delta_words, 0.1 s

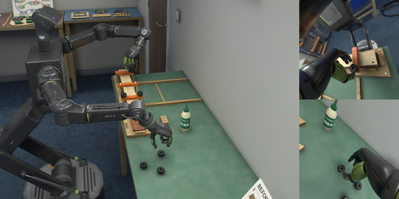R 51 853 1131, 0 100 -1, 98 0 20, 26, tips 15 19 124, 15 75 126, 7 44 74, -10 40 66, -22 39 60. L -116 796 1857, 0 100 0, 81 0 59, 38, tips 14 -20 124, 24 -73 126, 6 -73 126, -10 -40 66, -21 -39 59. Base. Camera 916, 0 48 87, 100 0 0

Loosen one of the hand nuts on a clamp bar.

R right 0 open 1t500500500i500500500m500500499r500500500l501500499 L left 1 away 1 close 1t500500501r500500500l499500500 B500500500
